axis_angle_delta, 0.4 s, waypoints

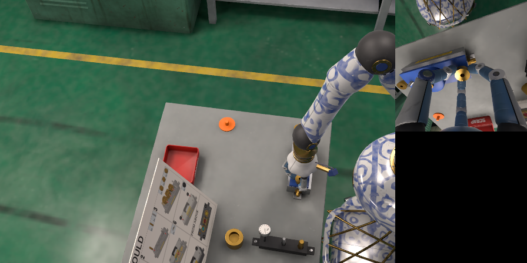R 379 45 72, -1 0 -100, 73 68 -1, 24, tips 0 -18 146, 19 12 146, -16 10 146. Base. Camera 417 793 1558, 17 -50 -85, -98 -19 -9

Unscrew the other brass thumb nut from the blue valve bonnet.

position: 0.2 0.0 -0.1; rotation: 0.01 0.01 1.00 48.5; gripper: 0.9; thumb: -0.1 1.1 -0.5; index: -1.2 -0.6 -0.5; middle: 0.9 -0.5 -0.4
base: 0.0 0.0 0.0
